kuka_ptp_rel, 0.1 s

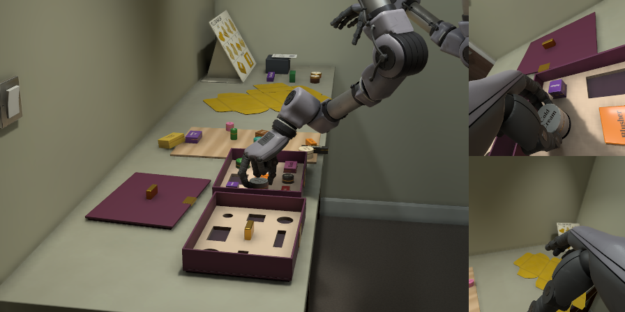R joints -18 10 137 20 -55 21, 431 -227 333, 38 42 -82, 92 -14 36, 96, tips 15 -12 123, 26 105 124, 5 106 125, -16 106 122, -40 102 103. L joints -45 -1 101 -46 -55 102, 124 357 48, 0 0 -100, -25 -97 0, 42, tips 15 -18 124, 23 -75 126, 5 -75 125, -12 -42 56, -28 -39 51. Torso joints 648. Base. Camera -1127 1328 676, 77 -55 -33, -58 -81 0

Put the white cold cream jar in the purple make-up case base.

L: PTP_REL {A1 0.07, A2 0.01, A3 -0.24, A4 -0.08, A5 0.12, A6 0.15}
L: GRIP(27.6)
